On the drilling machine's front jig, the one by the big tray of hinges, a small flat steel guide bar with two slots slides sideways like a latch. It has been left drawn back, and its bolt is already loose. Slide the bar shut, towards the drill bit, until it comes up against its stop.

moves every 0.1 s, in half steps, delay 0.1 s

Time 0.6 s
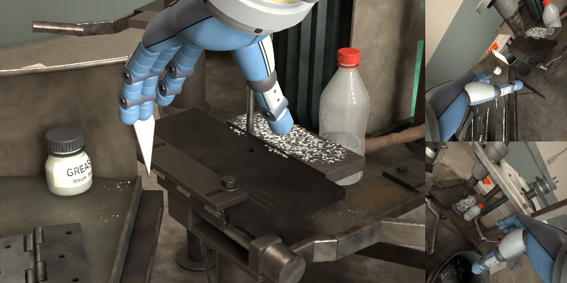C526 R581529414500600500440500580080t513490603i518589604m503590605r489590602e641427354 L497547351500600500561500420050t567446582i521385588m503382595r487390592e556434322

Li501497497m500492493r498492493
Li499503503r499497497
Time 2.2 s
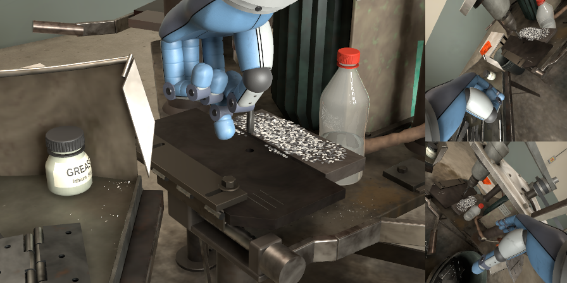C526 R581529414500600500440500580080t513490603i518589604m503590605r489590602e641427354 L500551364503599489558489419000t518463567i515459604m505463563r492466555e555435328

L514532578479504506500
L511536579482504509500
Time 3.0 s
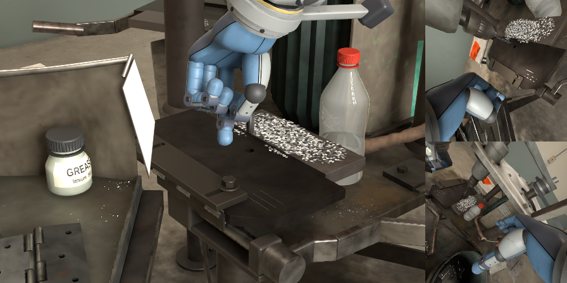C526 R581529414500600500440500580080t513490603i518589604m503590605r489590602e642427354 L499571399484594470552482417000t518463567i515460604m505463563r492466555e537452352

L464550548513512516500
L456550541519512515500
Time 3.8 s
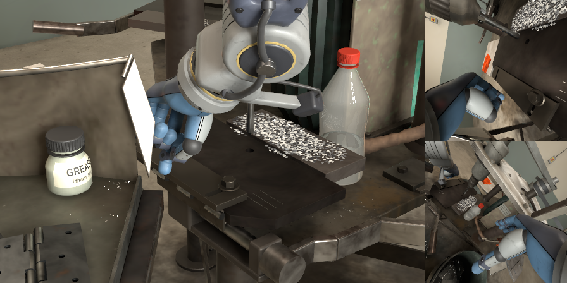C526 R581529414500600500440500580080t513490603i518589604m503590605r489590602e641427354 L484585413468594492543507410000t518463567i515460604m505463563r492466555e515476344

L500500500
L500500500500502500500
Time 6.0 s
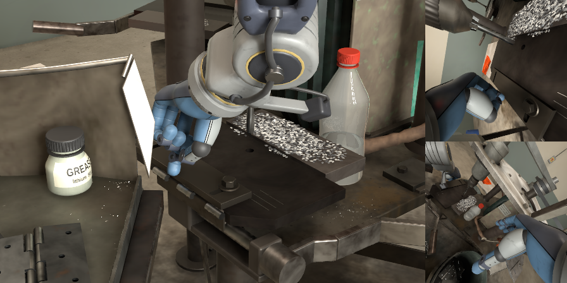C526 R581529414500600500440500580080t513490603i518589604m503590605r489590602e641426354 L487587415468594492542507410000t518463567i515461604m505463563r492466555e515477347

L514500509
L513500506
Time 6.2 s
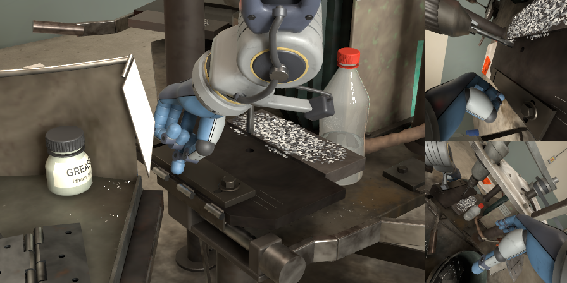C526 R581529414500600500440500580080t513490603i518589604m503590605r489590602e641426354 L489587416468594492542507410000t518463567i515461604m505463563r492466555e515477348

L513500506
L512502507
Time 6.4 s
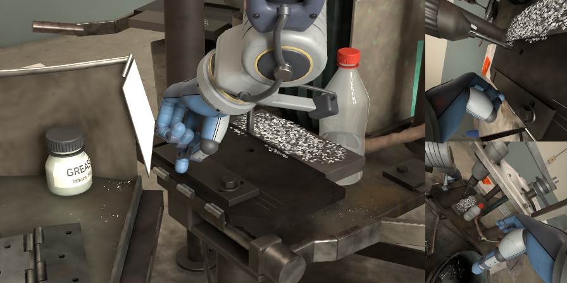C526 R581529414500600500440500580080t513490603i518589604m503590605r489590602e641426354 L489587417468594492542507410000t518463567i515460604m505463563r492466555e516477349

L512502507
L512500507
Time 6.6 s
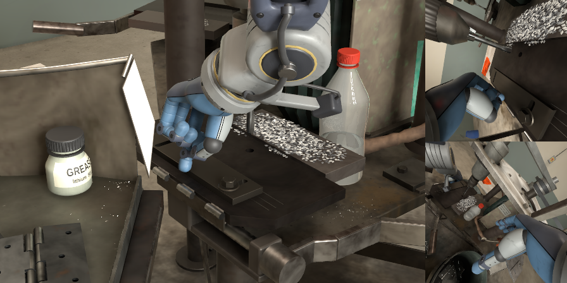C526 R581529414500600500440500580080t513490603i518589604m503590605r489590602e641426354 L490587417468594492542507410000t518463567i515461604m505463563r492466555e516477349

L514500509
L514500509
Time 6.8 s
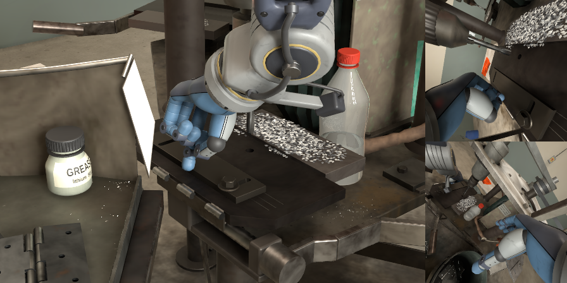C526 R581529414500600500440500580080t513490603i518589604m503590605r489590602e641426354 L491587418467594492542507410000t518463567i515461604m505463563r492466555e516477350

L516500508e499506504
L501498498500500500500
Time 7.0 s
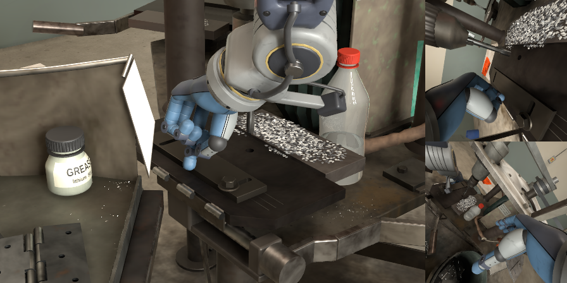C526 R581529414500600500440500580080t513490603i518589604m503590605r489590602e641426354 L491587418467594492543507410000t518463567i515461604m505463563r492466555e516477350

hold
hold
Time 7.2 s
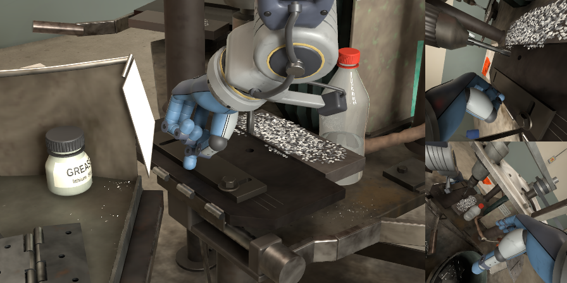C526 R581529414500600500440500580080t513490603i518589604m503590605r489590602e641426354 L491587418467594492543507410000t518463567i515460604m505463563r492466555e516477350

hold
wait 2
L496490492501502498500
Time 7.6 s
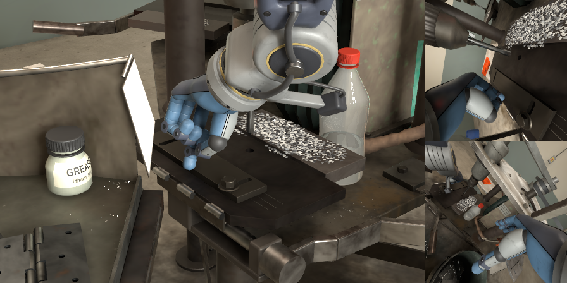C526 R581529414500600500440500580080t513490603i518589604m503590605r489590602e641426354 L491587418467594492543507410000t518463567i515461604m505463563r492466555e516477350

L495478483i500500499
L503460471500500500500i499500500
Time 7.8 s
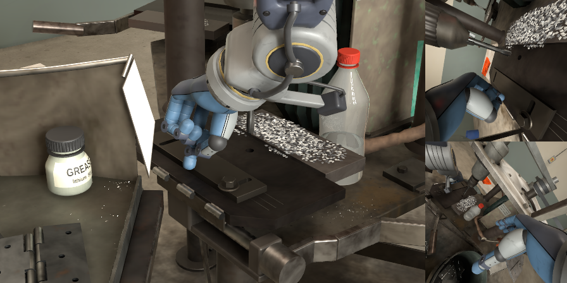C526 R581529414500600500440500580080t513490603i518589604m503590605r489590602e641426354 L491586417468594492542507410000t518463567i515460604m505463563r492466555e516477349

L519446458i500501500
L531436446i500501500
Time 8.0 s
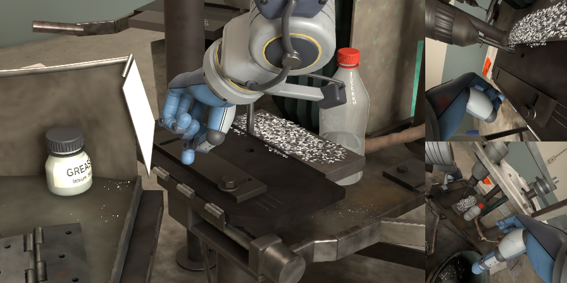C526 R581529414500600500440500580080t513490603i518589604m503590605r489590602e641426354 L491582414468594492542507409000t518463567i515461604m505463563r492466555e517473346

L540432435i500499500
L547436430i500499500
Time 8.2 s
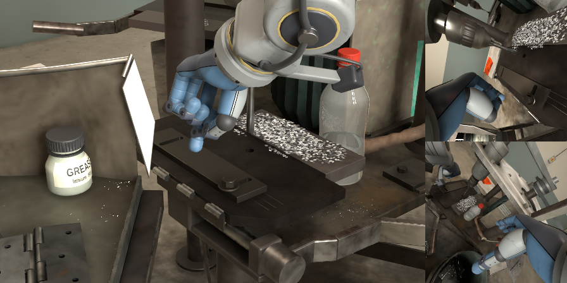C526 R581529414500600500440500580080t513490603i518589604m503590605r489590602e641426354 L495574407468594492542507410000t518463567i515461604m505463563r492466555e523461339

L547444433
L537458448e536454459
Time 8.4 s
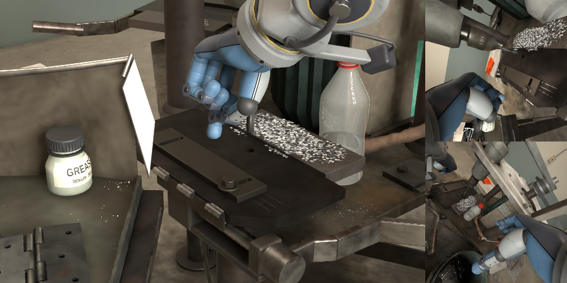C526 R581529414500600500440500580080t513490603i518589604m503590605r489590602e641426354 L500567399468594492542507410000t518463567i515460604m505463563r492466555e528454333

L526472465e524470471
L512484482
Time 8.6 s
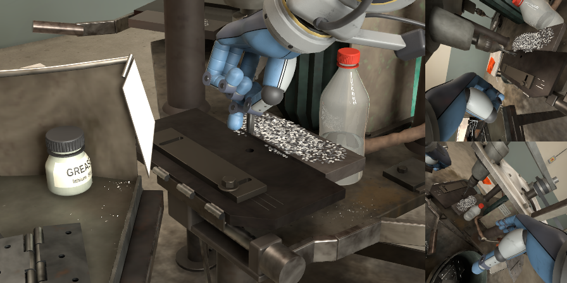C526 R581529414500600500440500580080t513490603i518589604m503590605r489590602e641426354 L504563395468594492542507410000t518463567i515460604m505463563r492466555e531451330

hold
hold
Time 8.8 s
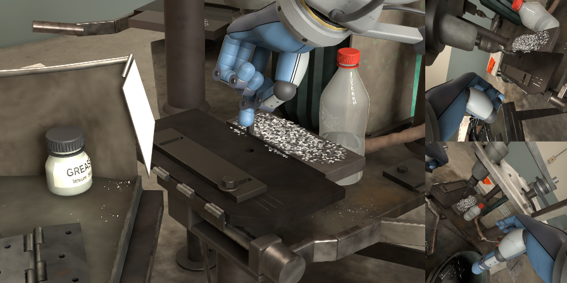C526 R581529414500600500440500580080t513490603i518589604m503590605r489590602e641426354 L505562393468594492542507410000t518463567i515460604m505463563r492466555e531450330

hold
hold
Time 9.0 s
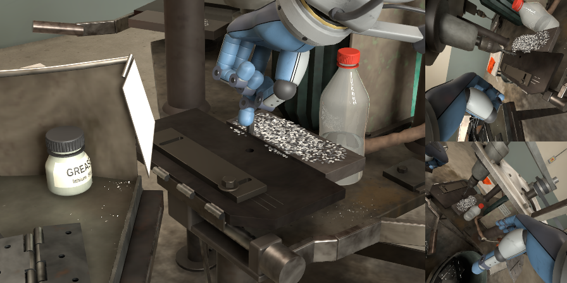C526 R581529414500600500440500580080t513490603i518589604m503590605r489590602e641426354 L505562393468594492542507410000t518463567i515460604m505463563r492466555e531450330

hold
hold
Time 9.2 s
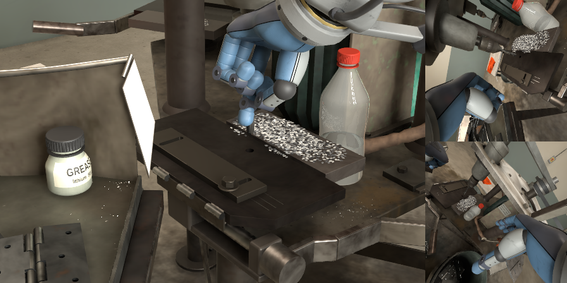C526 R581529414500600500440500580080t513490603i518589604m503590605r489590602e641426354 L505562393468594492542507410000t518463567i515460604m505463563r492466555e531450330

hold
hold
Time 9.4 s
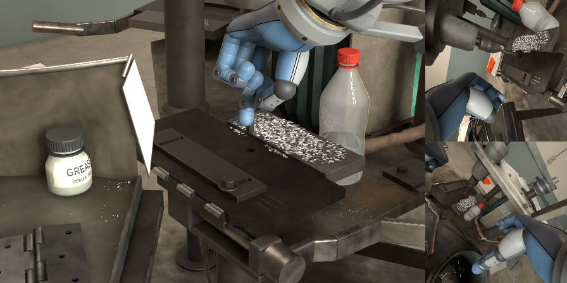C526 R581529414500600500440500580080t513490603i518589604m503590605r489590602e641426354 L505562393468594492542507410000t518463567i515460604m505463563r492466555e531450330

hold
hold
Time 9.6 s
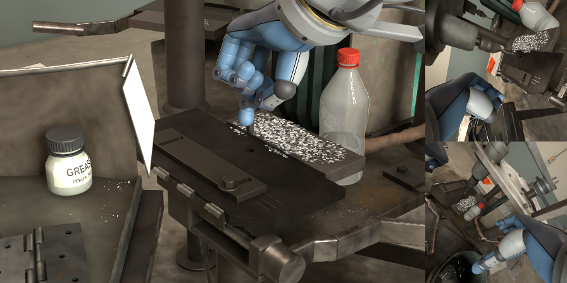C526 R581529414500600500440500580080t513490603i518589604m503590605r489590602e641426354 L505562393468594492542507410000t518463567i515460604m505463563r492466555e531450330

done
